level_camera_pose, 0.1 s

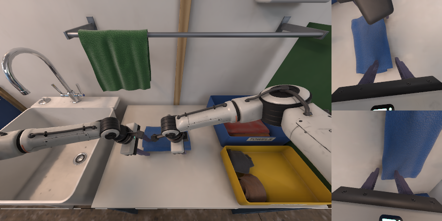R 93 550 281, 31 93 19, 1 -20 98, 56. L -96 549 276, 38 91 19, -1 20 -98, 62. Base. Head 0 45. Camera 1358, 0 71 71, 100 0 0
R523638320531593519501480598056 L476637319538591519499520402062 B500500500 E500500

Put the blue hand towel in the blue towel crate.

R524639321531593519501479598056 L476639319538591519499521402062 E501500
